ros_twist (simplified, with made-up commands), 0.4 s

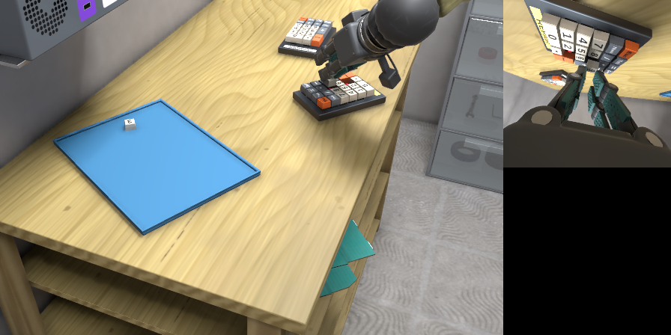R 637 -600 76, 48 -56 -67, 77 64 0, 15. Camera 555 317 539, 19 -77 -61, -97 -24 1

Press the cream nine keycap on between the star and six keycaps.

twist: {linear: {x: -0.005, y: -0.005, z: -0.005}, angular: {x: 0.00, y: 0.00, z: 0.00}}
gripper: {position: 0.006}
